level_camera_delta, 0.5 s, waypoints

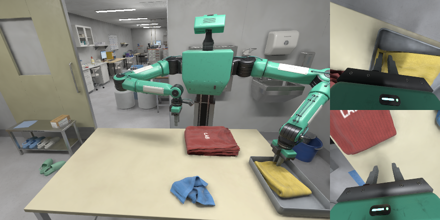R 60 478 846, 0 100 0, -27 0 -96, 41. L 603 638 639, 1 100 8, 6 8 -100, 16. Base. Camera 679, -2 42 91, 100 4 0

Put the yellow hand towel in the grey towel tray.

R500500500500500500500 L500472493500500500506 B500500500
